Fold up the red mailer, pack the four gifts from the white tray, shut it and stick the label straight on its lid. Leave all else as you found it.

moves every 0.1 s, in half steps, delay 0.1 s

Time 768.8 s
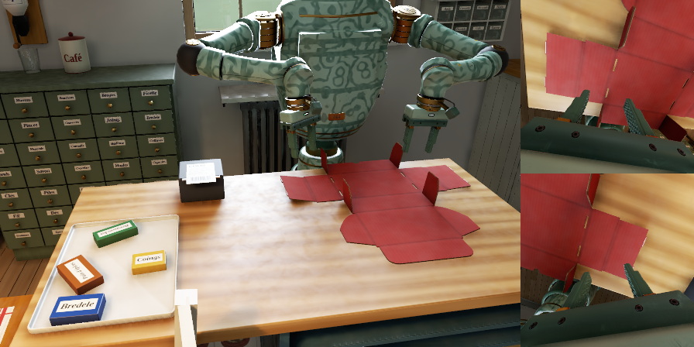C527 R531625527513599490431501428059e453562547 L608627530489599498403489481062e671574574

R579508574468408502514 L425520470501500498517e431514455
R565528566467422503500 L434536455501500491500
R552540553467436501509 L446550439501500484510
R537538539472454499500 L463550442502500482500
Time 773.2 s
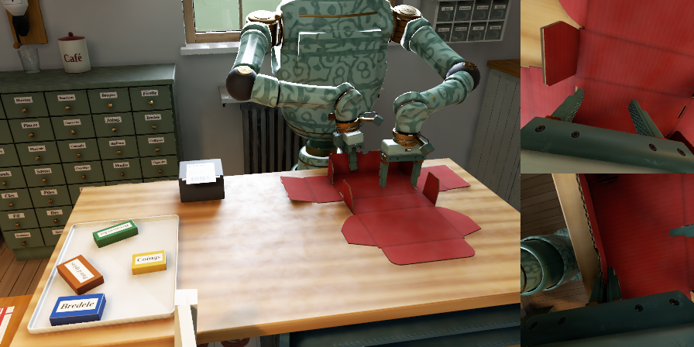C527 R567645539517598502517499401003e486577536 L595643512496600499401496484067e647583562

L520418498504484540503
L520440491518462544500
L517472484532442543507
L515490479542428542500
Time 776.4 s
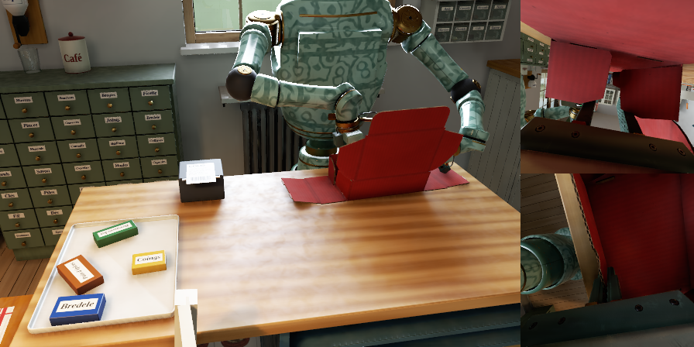C527 R567645540517598503518500402003e486577536 L598631526404521483517497401036e671605602

hold
L503514499506500501491
L502516501506500501481
L501512503
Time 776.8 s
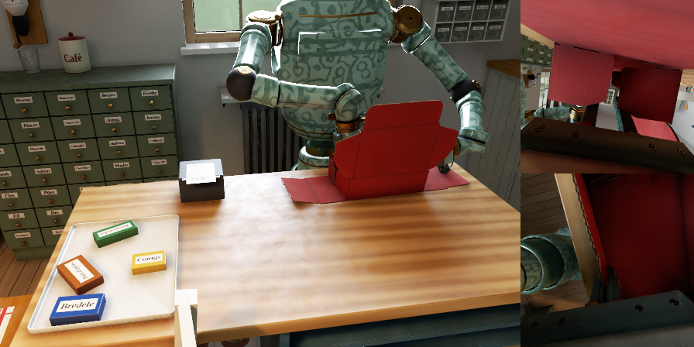C527 R567645540517598503518500402003e486577536 L599632526404520483517499401017e671606603

L498508503
R497504498
hold
L498506503
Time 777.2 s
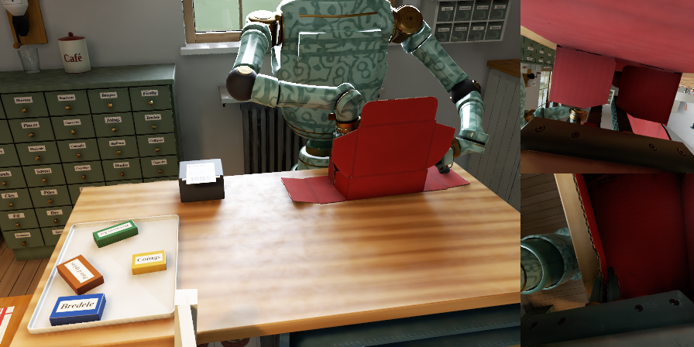C527 R567645540517598503518500402003e486577536 L599633526403520483517500401016e671606603

hold
hold
R497504498502504501522
hold
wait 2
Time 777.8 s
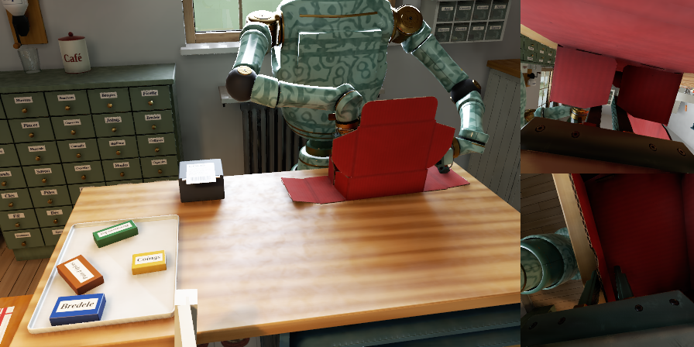C527 R567646539517598503517500402025e486577536 L598632526403520484517500401017e671606603

R501488503500500500500
R502464501
R498440499501502498505
R492420498504508498500
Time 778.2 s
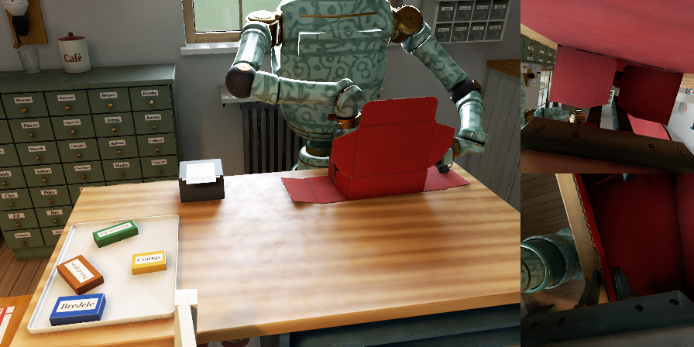C527 R567638539518598504516501401030e485573535 L598632526403520484517500401017e671606603

R475424491508528495503
R450454481516558493500
R435476472522582490500
R428486468525590487500
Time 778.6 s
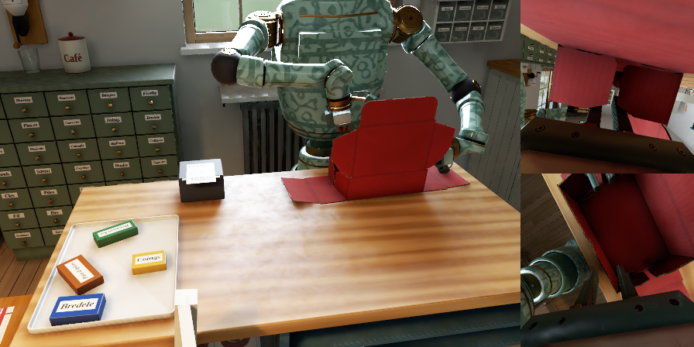C527 R557627535525597505476511404033e471565537 L598632526403520484517500401017e671606603

R426490468525592487505
R425490465523594489500
R426492464523590489503
R424498463522582488500
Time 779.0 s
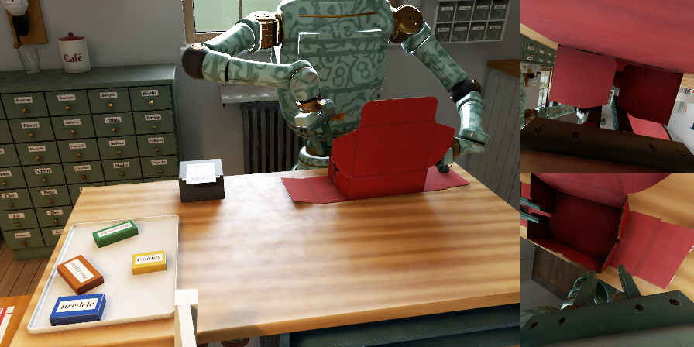C527 R541624527536593501422531446041e452564548 L598632526403520484517500401017e671606603

R423512457519566488505
R425530449515542488500
R433546445508522486504
R441558447505508489500
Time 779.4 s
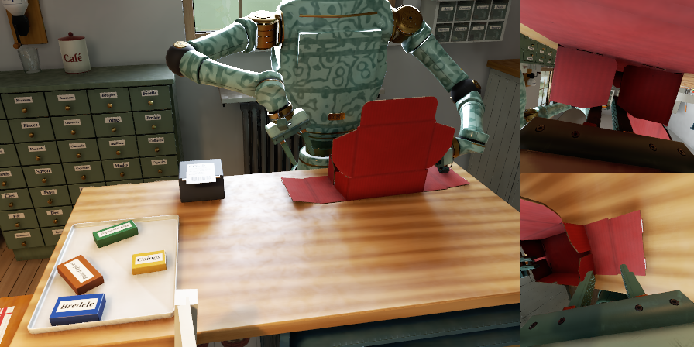C527 R526629518544590497412542479050e442564557 L598632526403520484517500401017e671606603

R456560461502502492500
R481554481500500496500
R500538496
R503518499
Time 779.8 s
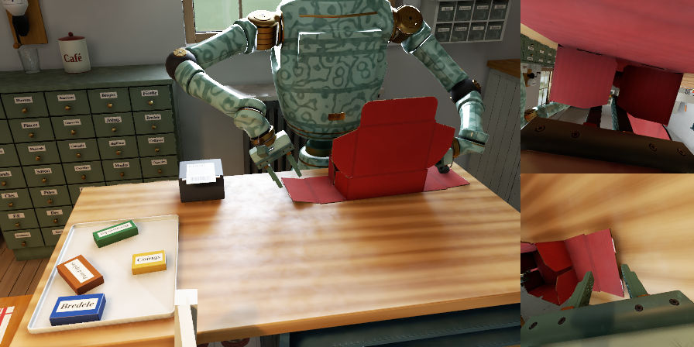C527 R519642511549587498414548482050e441570560 L598632526403520484517500401017e671606603

hold
hold
R501506503
R503510502500500500497
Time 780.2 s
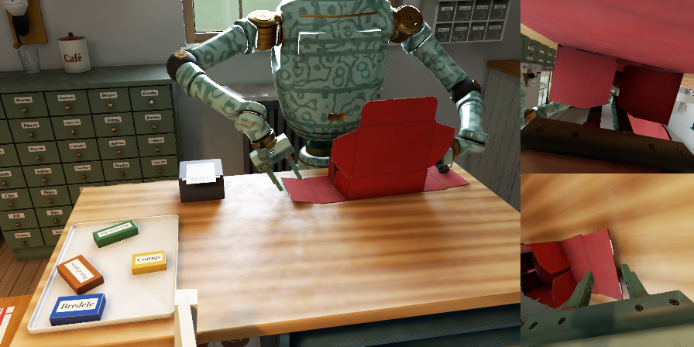C527 R519643511548588498414547482050e442571559 L598632526403520484517500401017e671606603

R512506503499500494500
R521500504499502490493
R518492504501504475500
R511484505501504463486
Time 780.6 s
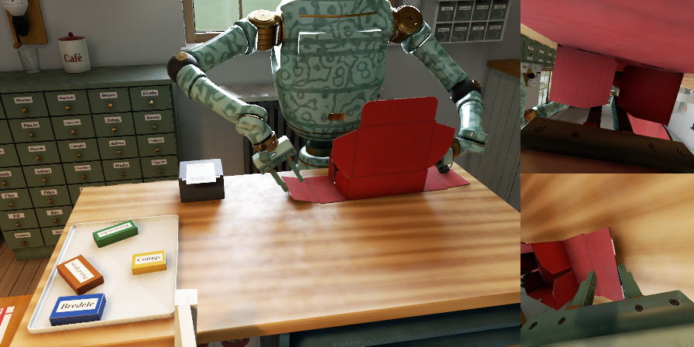C527 R522644512557582497419556483040e441573561 L598632526403520484517500401017e671606603

R508480502497504470500
R511482502496504483487
R511484502
R509486501501500498487
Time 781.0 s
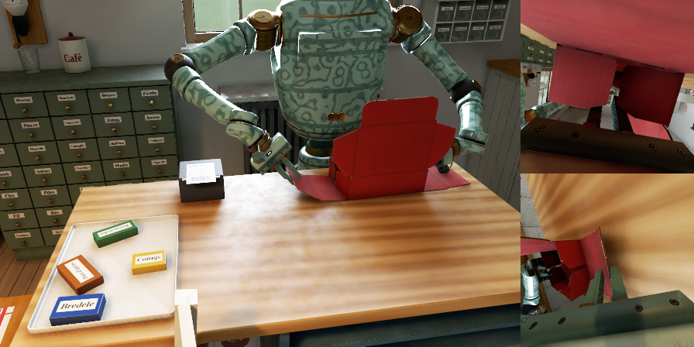C527 R524640513568573494427567485013e439574564 L598632526403520484517500401017e671606603

hold
R500498500500500500500
Re499492497
hold
